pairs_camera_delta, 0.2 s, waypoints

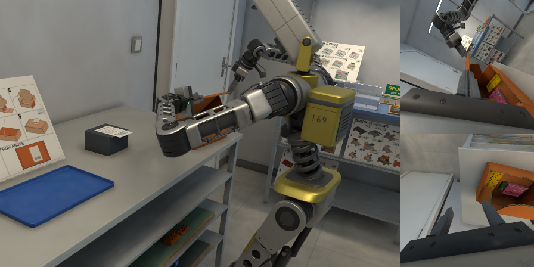R 139 -202 1715, -45 73 52, -25 45 -86, 67. L -1 -134 1489, 58 -20 79, 13 98 16, 2. Base. Camera 540, 10 -95 -31

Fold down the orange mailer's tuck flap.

R: position x=-9 y=-4 z=-9 rotation rx=+2.5 ry=-10.0 rz=-12.2 grip=+16 | L: position x=+2 y=+17 z=+2 rotation rx=+8.8 ry=-3.0 rz=+11.9 grip=-2 | base forward=+0 left=+0 turn_left=+0.0
